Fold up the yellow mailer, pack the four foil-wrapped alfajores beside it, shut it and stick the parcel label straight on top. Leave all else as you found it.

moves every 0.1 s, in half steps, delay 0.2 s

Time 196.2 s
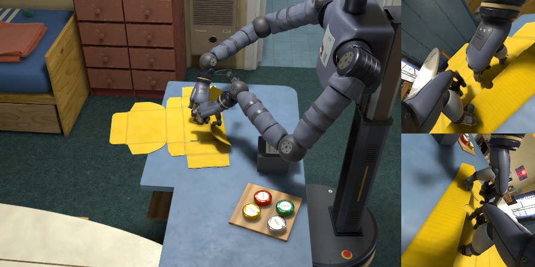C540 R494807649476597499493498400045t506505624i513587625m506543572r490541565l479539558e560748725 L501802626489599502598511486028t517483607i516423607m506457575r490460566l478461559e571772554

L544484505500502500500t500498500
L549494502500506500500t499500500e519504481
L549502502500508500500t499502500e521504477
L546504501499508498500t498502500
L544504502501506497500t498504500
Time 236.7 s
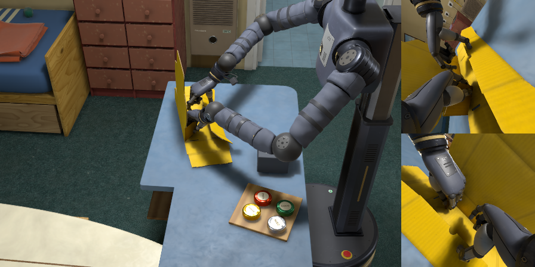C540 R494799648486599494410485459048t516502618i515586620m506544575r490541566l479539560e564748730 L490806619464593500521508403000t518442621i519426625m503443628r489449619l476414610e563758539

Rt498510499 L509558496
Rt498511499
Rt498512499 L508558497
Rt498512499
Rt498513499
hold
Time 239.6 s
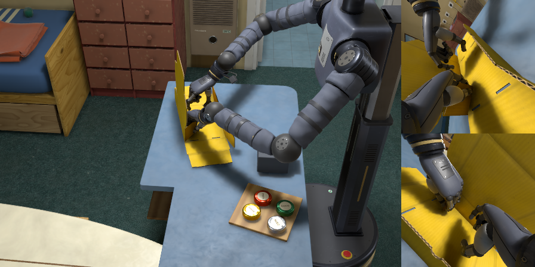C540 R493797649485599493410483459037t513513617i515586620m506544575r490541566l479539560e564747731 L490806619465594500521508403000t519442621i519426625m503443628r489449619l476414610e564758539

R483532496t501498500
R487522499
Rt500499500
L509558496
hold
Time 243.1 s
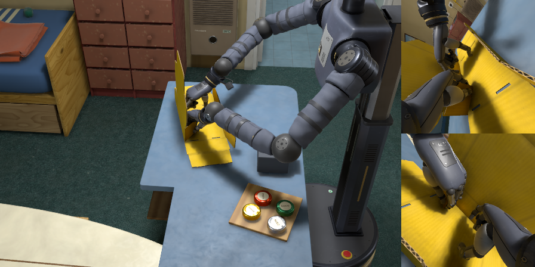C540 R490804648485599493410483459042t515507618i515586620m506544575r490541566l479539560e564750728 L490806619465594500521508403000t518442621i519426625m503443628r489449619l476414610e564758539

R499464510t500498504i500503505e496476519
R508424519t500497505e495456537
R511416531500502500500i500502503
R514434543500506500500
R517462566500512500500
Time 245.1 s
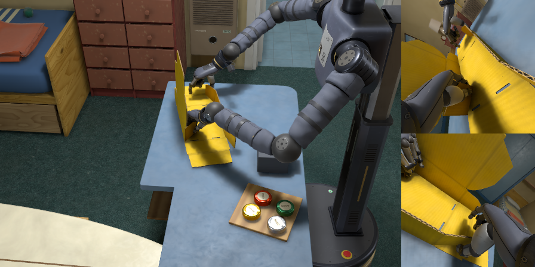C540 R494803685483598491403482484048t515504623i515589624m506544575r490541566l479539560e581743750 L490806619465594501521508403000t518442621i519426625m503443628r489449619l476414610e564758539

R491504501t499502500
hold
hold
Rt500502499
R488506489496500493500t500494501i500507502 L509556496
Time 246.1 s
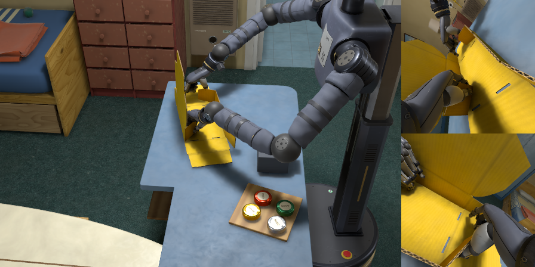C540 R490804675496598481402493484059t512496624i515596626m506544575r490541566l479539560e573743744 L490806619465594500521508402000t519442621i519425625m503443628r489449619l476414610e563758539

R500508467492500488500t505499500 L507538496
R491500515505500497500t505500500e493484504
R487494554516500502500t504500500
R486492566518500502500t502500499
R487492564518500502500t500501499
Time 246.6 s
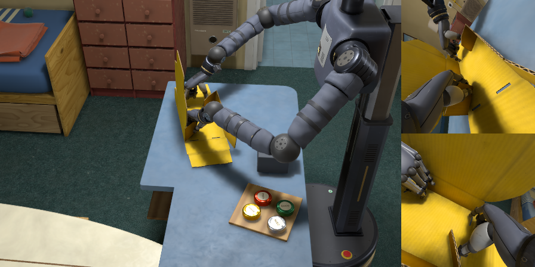C540 R490805669504597478401501484060t516495625i515597626m506544575r490541566l479539560e568743739 L490806619466594500520507402000t519442621i519425625m503443628r489449619l476414610e563758539

R484490563518500502500t498501500
R482490560520500501500t498501500
R477490560521500499500t498501500
R466492551516500492500
R450498540510500482500
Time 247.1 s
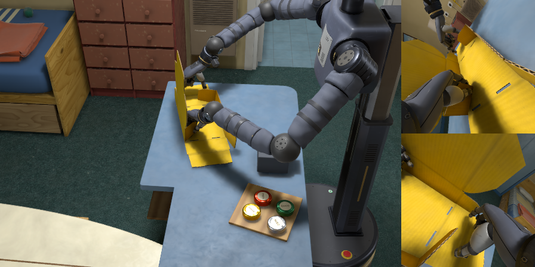C540 R487801687502600496401501484059t516496624i515597626m506544575r490541566l479539560e570738744 L490806619466594500521507402000t519442621i519426625m503443628r489449619l476414610e563758539

R439500516505500478500
R436500494505500478500
R454502470502500484500
R483506452499500496500e473496465
R514512460500500507500
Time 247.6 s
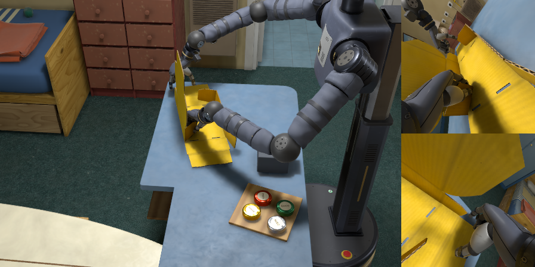C540 R475800692518598503403519484058t515497624i515597626m506544575r490541566l479539560e559734735 L490806619466594500521507402000t519442621i519425625m503443628r489449619l476414610e563758539

R540518484499500517500
R540520500496500517500
R520512501498500508500
hold
R494506499m500500499
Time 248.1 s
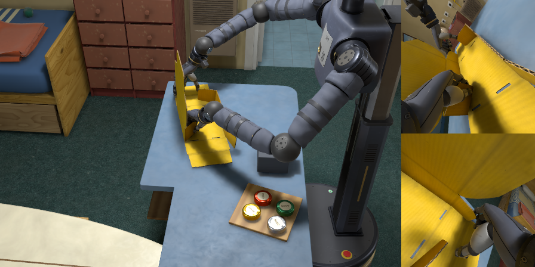C540 R481802686509600501402509484058t515497624i515597626m506544575r490541566l479539560e562735737 L490806619466594500521507402000t519442621i519426625m503443628r489449619l476414610e563757539

R494506499499500498500
hold
R509510492494500502500t500492499i500508498m499500500
R526516478483500506500t500491499i500509498
R538522463475500509500
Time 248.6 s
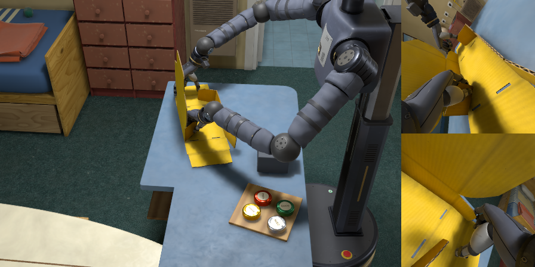C540 R481802686508600501402508484058t515497624i515597626m507544574r490541566l479539560e562736738 L490806619466594500521507402000t519442621i519426625m503443628r489449619l476414610e563757539

R537526450476498506500
R527528435478496500500i501500500
R515528421482494495500 L507538496
R511532414483492489500i503498501m499503504
R513536399482488488500i505497502m498504506
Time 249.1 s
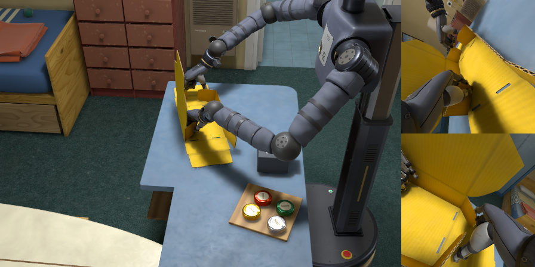C540 R489802679498598481401495487071t515488623i512608622m507541570r490541566l479539560e571740743 L490806619466594499521507402000t519442621i519426625m503443628r489449619l476414610e563757539

R514534386483484489500i508492505m499505507e471524459 L507538496
R520532373485480488500i510486507m500505506r500500501
R491504489502500499500t501503501i510477510m500505505 L491508489502500499500 B500500500
Ri511472512
Ri511471511m500505506
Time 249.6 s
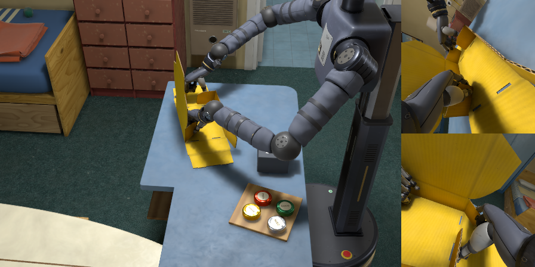C540 R488802673495595470400494496077t514488623i509620616m505541572r490540566l479539560e572744742 L490806619466594498521506402000t519443621i519427625m503444628r489450619l476414610e563757538

R507508481i508472509m500505505 L493510497
Ri508472508 L494510499
R505510482t500503501i506481507m501505505 L494510499t501468477i500513497l493498500
R506510484t500511503i502483506m501503502r500500498l500500499 L497510499
R502506499504482495500t500523503i502475506m501502500r500500497l500500497 L506522498499498491500
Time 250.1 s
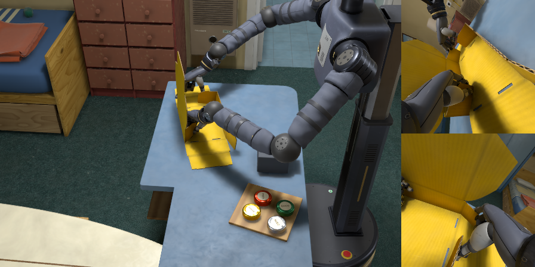C540 R486802674495595470400494498069t515491624i514609622m505541571r490540566l479539560e572744742 L489805618465594499520506402000t520442621i520426625m503444628r489450619l478415610e564757537

R495504518503476491500t501533502i503461507m501501498l501500497 L517532496500496486500
R489502534502476489500t502532500i505457507m501501499r500500497 L519534492500496486500
R492504543501478490500t501526498i504458504m501502501r500500497l501501497 L518534491497498488500t503468477l495498500
R514512536498486494500t501511499i502469501m501503502 L518534491
R531512511493492497500t500501498i501490499r500500497l500500498
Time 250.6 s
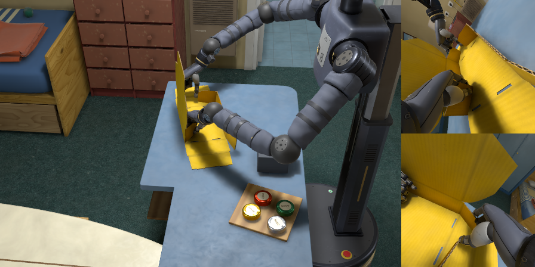C540 R484801678505596471401500484019t516527627i515581629m506540566r490540563l479539557e570739743 L490806617467594500521507402000t519441620i519425625m503443629r489449619l477412609e564757537

R533514493t500492499i501500499m500501498r500501497l500500498
R521512491t499490500i500502500l500500498 L512534492
R497502499500500500500t499462499i500533495m499503507r500500503l500499502 L497502499500500500500
Rt499466499i500536492m500501509l500499503
Ri501537490m500501508
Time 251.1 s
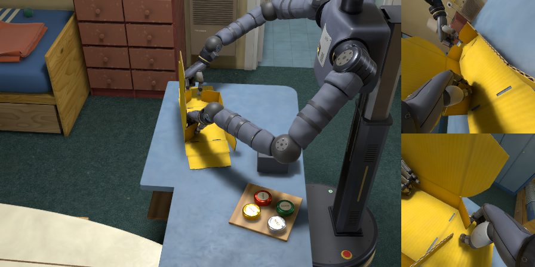C540 R489801681506595469402500480017t516526625i515574629m507542565r490541559l479540553e573738746 L491806617467594499520506402000t519442621i519426625m503443629r489449619l477411609e564757537

Ri501521492r500500502l500500502
Ri500501499r500500502 Ll498500500
Ri499492502m500500501r500500502l501500502
Ri499491503r500500502
Rr500500502l501500502
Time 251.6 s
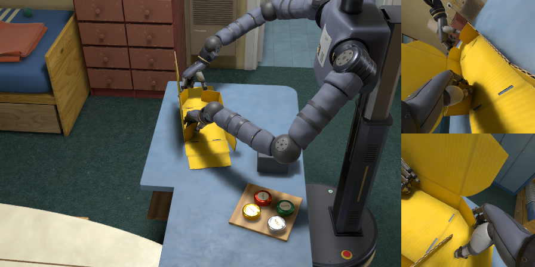C540 R488802681506595469402500480065t515494624i515606624m506544574r490540564l478539557e573738746 L490805617466594500519507402000t520441621i519426625m503443629r489449620l476412609e564757536

R511506491499502498500t500498500i500503499 L507520500498498494500t501469478l499501500
R531512475497506499500i500504499l500500501 L513540501498496489500
R533516462497508499500m499500501 L514548500497494488500
R512514456500504500500 L512544500t503468477l495503501
R503518453
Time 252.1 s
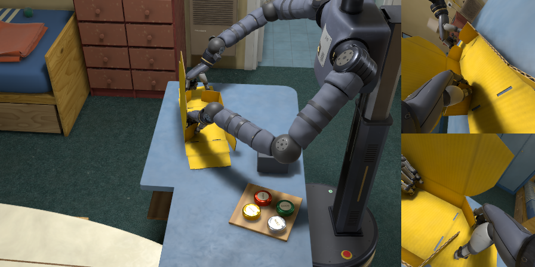C540 R492802679505594467401499484064t515492624i514600625m507544575r490540566l479539559e574739747 L491806617467594500521507402000t519442621i519427625m503443629r489449619l478412609e564757537

R505518456i501500500
L511544498
R506522465i502500500m499501502
R504524466
R505524468i502500500
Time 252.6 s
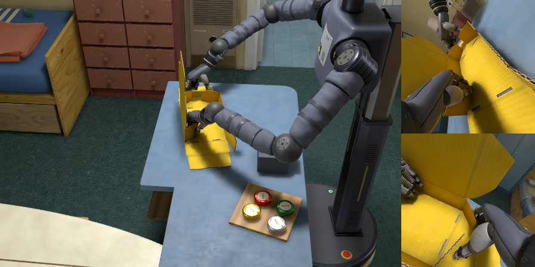C540 R492801676502595467401497488065t515492624i514602625m507543573r490540566l479539560e575741746 L491806617466594499521507403000t519442621i519427625m503443629r489450619l477412609e564757537

R502518475498492494500t500502500i501498500 L511540498
R498510489495496492500i501497501 L508534497499498491500
R495500503490498492500 L508528497498498494500
R490490518488500493500m499501503 L506522498499498496500
R497486521492502495500i500497501 L506520498
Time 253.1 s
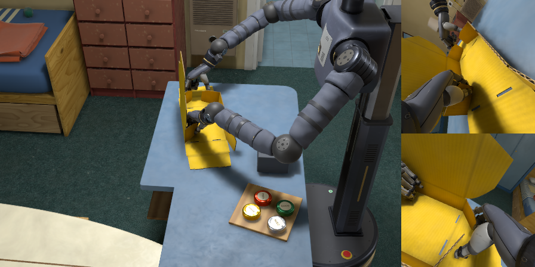C540 R492801676503593464401499488063t515494624i515601625m506543573r490540566l479539560e575741746 L491806617466594500521507403000t519442621i519427625m503443629r489449619l477412609e564757537

R517488511i500499500m501500500
R529496493i499500500m501500499 L506520498
R524500482
R516500470
R510502460503500501500i502496501
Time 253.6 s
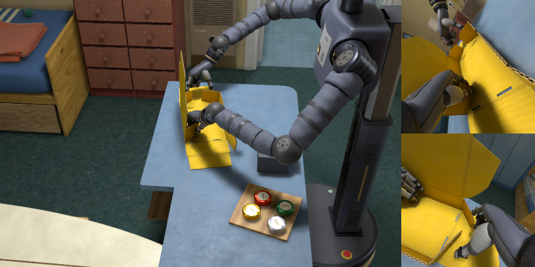C540 R495798678505592460401500489064t515494624i514602625m506544575r490540566l479539560e578739750 L491806617466594500521507403000t519442621i519427625m503443629r489449619l478413609e565758536

R505502461i503496501
R501502473i504497501 L505520497
R499502484i505498501
Ri506499501
Rt501500500
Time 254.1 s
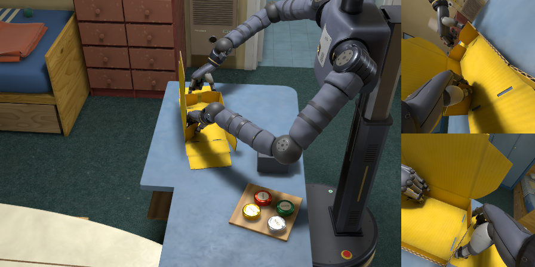C540 R497798673504592462400500491061t514495624i512598625m506544575r490540566l479539560e578741748 L491806617466594500521507402000t519442621i519427625m503443629r489450619l478413609e564758536

Ri505500501
Ri505501501
Rt501499500
hold
Rt501498500i504503499
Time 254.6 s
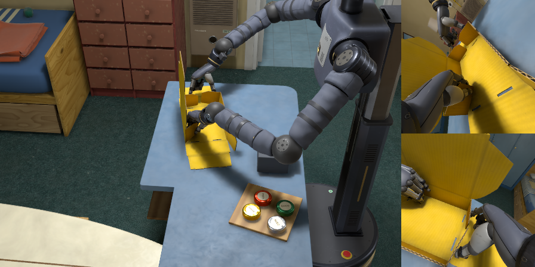C540 R497798672504592461400500491061t515495624i515597626m506544575r490540566l479539560e578741748 L491805617466594500521507402000t519442621i519427625m503443629r489450619l478413609e564757536

R495508482500496500500t502496500i504506499e487498492 L503518498
R490518470503496501500 L501514497
R489528462506498501500t502493498i504513496 L499512498
R489530462507498500500t502494498i502512496 L499512498
R496524457506498501500i501511496 L501512497
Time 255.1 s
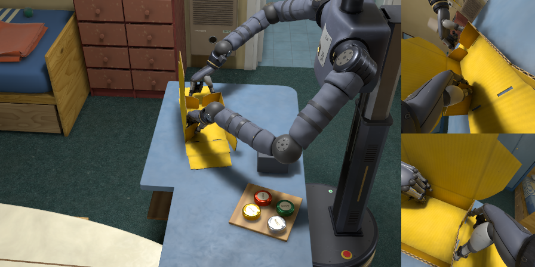C540 R496800669504593463401500489067t515490624i518600626m506544575r490540566l479539560e575741746 L491805617467594499521507402000t520442621i519427625m503443629r489449619l478413609e564757536

R498520453505500504500i501508497 L501512497
R501514450t503498499i500505498
R503508450498500501500t502499499i500502499
R503504465t501500499i499500500
R500504486t501501500i498499501
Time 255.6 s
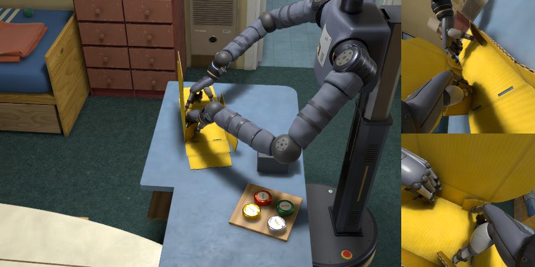C540 R496805657502594467401498489077t516486622i519611622m506544575r490540566l479539560e571748738 L491805617467594499521507402000t520442621i519427625m503443629r489450619l478413609e564757537

R498502497t499501500i498498501
Rt497502500i497498501
Rt501502501i498498501
Rt498502500i498498500
Ri499498500
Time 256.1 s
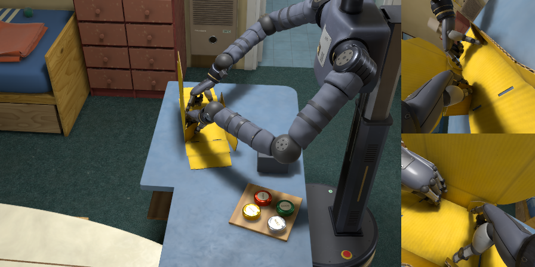C540 R496806654502594466401498489073t515488622i516608623m506544575r490540566l479539560e570750735 L491805617467594499521507402000t520442621i519427625m503443629r489450619l478413609e564757537

Rt502501499
hold
Rt499500500
Rt502499501i500501500
Rt502501501
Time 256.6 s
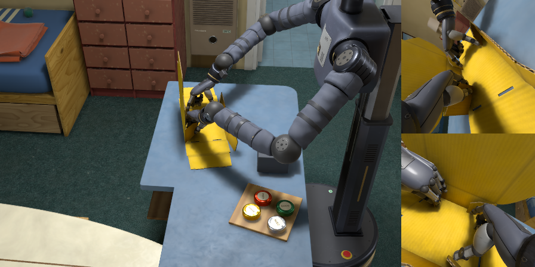C540 R496806654502594466401498489069t517490622i515605623m506544575r490540566l479539560e570750735 L491805617467594499521507402000t520442621i519427625m503443629r489450619l478413609e564757537

hold
Rt500502500i500499500
Rt501500500i501498501 Lt501469477l494501501
Rt499500500i501497501
Ri501497501
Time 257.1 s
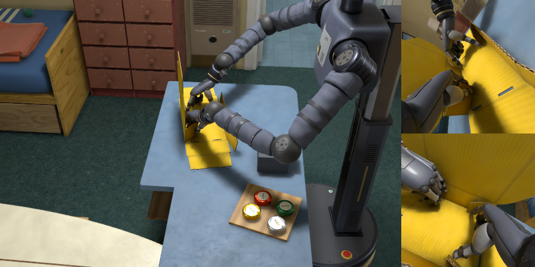C540 R496806654502594466401498489067t518492623i515604624m506544575r490540566l479539560e570750736 L491805617467594499521507402000t520442621i519427625m503443629r489450619l478413609e564757537

Ri501497501
Rt501499500i500498501
Rt500499500i500498501
Rt502499500i500498500
hold
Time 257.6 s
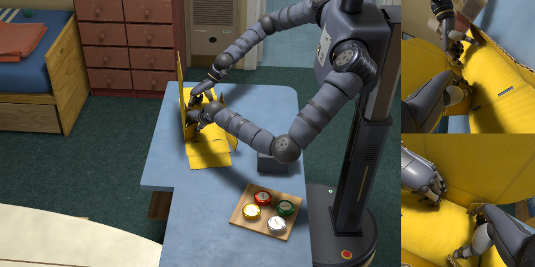C540 R496806654502594466401498489064t518492623i516600626m506544575r490540566l479539560e570750736 L491805617467594499521507402000t520442621i519427625m503443629r489450619l478413609e564757537

Rt504499499i500501499
Rt501501501i500501500
Rt497512502i500491500
R498502504t495516496i499488494
Rt496513494i499490493
Rt498509488i500490483
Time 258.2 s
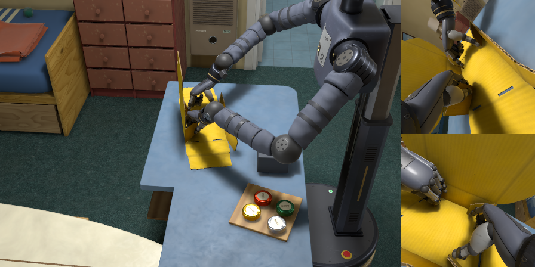C540 R496806654502594466401498489060t519495624i516596626m506544575r490540566l479539560e570750735 L491805617467594499521507402000t520441621i519427625m503443629r489450619l477413609e564757537

Rt500508487i501492487
Rt500504491i501497493
Rt500502496i500502500
Rt500511497i501491498m500500498r500500499l500500499
R500500500t502520495i503481493m500500497r500500497l501500497
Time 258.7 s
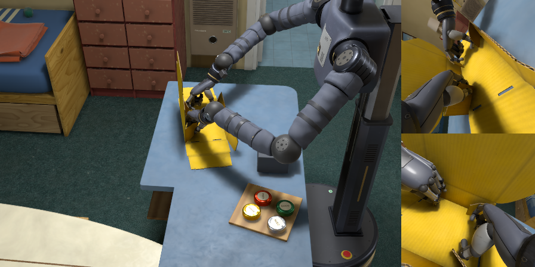C540 R496806655502594466401498489031t516515610i516577609m506544575r490540566l479539560e570750736 L491805617467594499521507402000t520441621i519427625m503443629r489449619l477413609e564757537

R502498499t502523493i504478491m500500497
R503496498t502513494i502489494m500500497r500500497l501501497
R502498499t500499499i499502500m500500497r500500497l501501497
Rt500489502i498511504m500500497
Rt499484504i497514505m500500497r500500497l500500498
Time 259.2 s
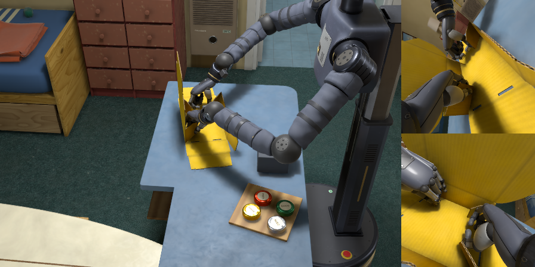C540 R497805655502594466401498489000t517537603i519558602m507544571r490540563l479539557e571750736 L491805617467594499521507402000t520441621i519427625m503443629r489449619l477413609e564757537

Rt499486502i498512503m500500497r500500497l500500498
Rm500500497r500501498
Rl500501499 Lt500469478l496501500
Rm500500501r499501501l500501501
Rl500500502
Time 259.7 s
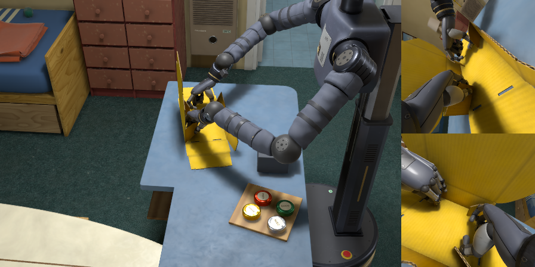C540 R497805655502594466401498489023t516520606i517574607m507544566r490540559l479540553e571750736 L491805617467594499521507402000t520441621i519427625m503443629r489449619l477413609e564757537

Rt500499501i500501501m500500503r500500502
R498500501t500498501m500500503r500500502l500499502 Ll496502501
R498500504i500502500m500500503r500500503l500499502
R499502506l500500502
R499502506m500500502r500500502l501500502
R499502506
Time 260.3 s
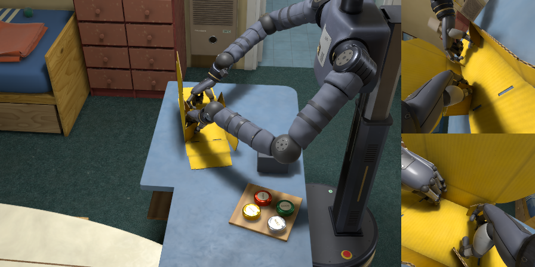C540 R497805655502594466401498489026t516518607i516575608m507544570r490541561l478540556e571749736 L491805617467594499521507403000t520441621i519427625m503443629r489449619l477414609e564757537

R497500507m500500502
Rr500500501l500500501
R496502505
R499502506
R498500508
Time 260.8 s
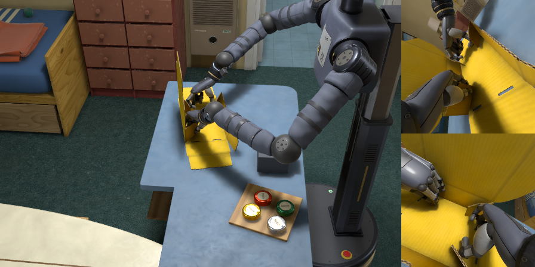C540 R497805656502594466401498489027t516518607i516576607m507544572r490541564l479539558e571749737 L491805617467594499521507403000t520441621i519427625m503443629r489449619l477414609e564757537

R498500518504500499500
R495500529507500500500
R494500535507500500500
R493498538507500500500
R496496541513500501500e501480516
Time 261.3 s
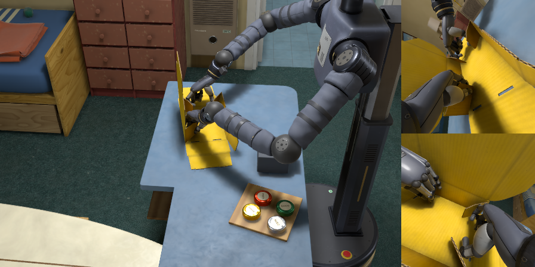C540 R496805661502595468401498489027t516518607i516576607m506544572r490541564l479539558e572748739 L491805617467594500521507403000t520441621i519427625m503443629r489449619l477414609e564757537

R494492542520500501500e497476514
R492486546527500504500t500499500i500501500m500500502r500500502l500500501
R493486545528496506500
R493492540523486506500r500499501
R491498534514476507500 Lt499470478l497501501
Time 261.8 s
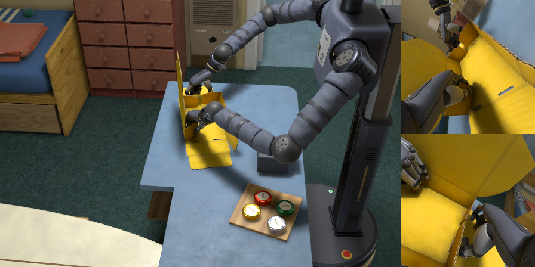C540 R495803673500599483401498488028t516517607i516577607m507544573r490541565l478539558e572742743 L491805617467594499521507403000t520441621i519426625m503443629r489449619l477414609e564757537

R492504529510470508500
R492506529508468509500
R493506526505466508500
R493506526505466508500 Ll497500500
R492508529507466510500
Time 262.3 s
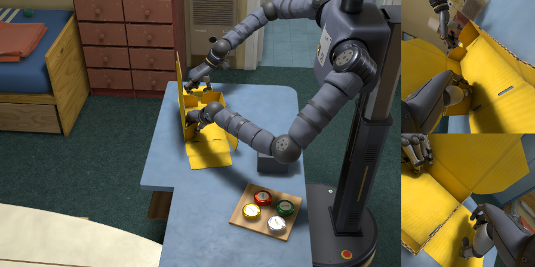C540 R493803683494600497406494466029t516517607i516577607m506544574r490540566l478539559e574737747 L491805617467594500521507403000t520441621i519427625m503443629r489450619l477414609e564757537

R492506529507468510500
R493506526505468508500
R492506529505466508500
R491506530507466510500
R492506529507466510500e498488504
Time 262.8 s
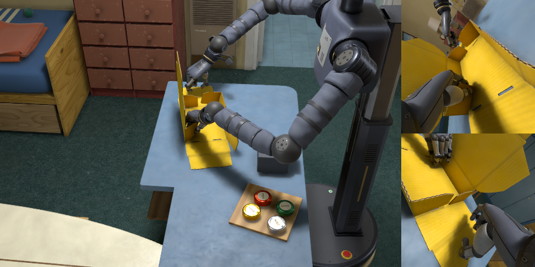C540 R491804690486599500422489438029t516517607i516577607m506544574r490540566l478539559e575732751 L491805617467594499521507403000t520441621i519426625m503443629r489449619l477414609e564757537

R492506529508466509500
R491506527508466509500
R493508526505466508500
R495508525505468508500
R495504515503480505500
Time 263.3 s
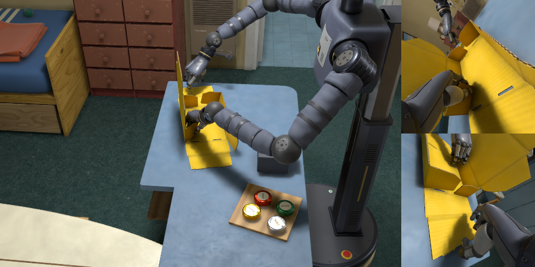C540 R489805699477597500446488417029t516517607i516577607m506544574r490540566l478539559e576731752 L491805617467594500521507403000t520441621i519426625m503443629r489449619l477414609e564757537

R498502504501492502500
hold
hold
R492522498 L502520496t498470479l498500500
R488538496501498502500 L502528496
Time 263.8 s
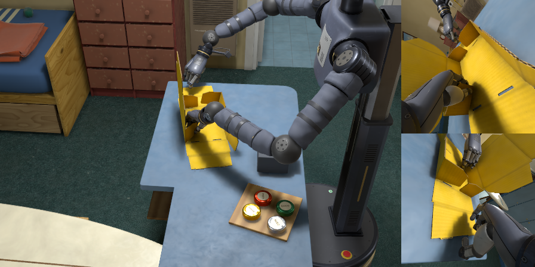C540 R488806702473596499460488409029t516517607i516577607m506544574r490540566l478539559e576734751 L491805617467594500521507403000t520441621i519426625m503443629r489449619l477414609e564757537

R492530484 L502528496
R497508473500500500500 Lt502469477l495503501
R499488477
R498472482e495476508
R499462484
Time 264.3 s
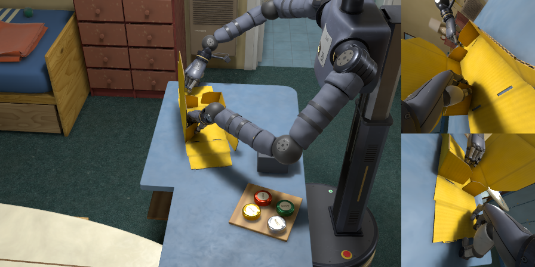C540 R487811700473596499461488409030t515516607i516577607m506544574r490540566l478539559e575737748 L491806617466594500521508403000t519441621i519426625m503443629r489449619l478414609e564758537

R497464485t503503498
R497496492
R495528503t503503498
R494532513 L502526496
R495522518
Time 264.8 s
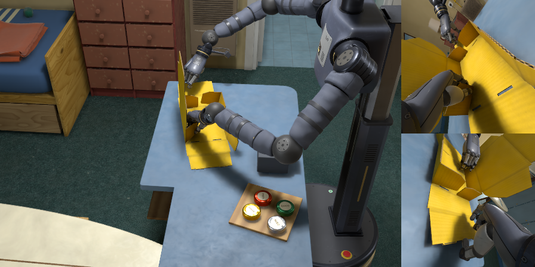C540 R487804698473596499461488409030t515516607i516577607m506544574r490540566l478539559e574733750 L491806617466594500521508403000t520441621i519426625m503443629r489450619l478414609e564758537

R496518512
R496522505
R497516488t499499500
R500506474t499498501
R500498478
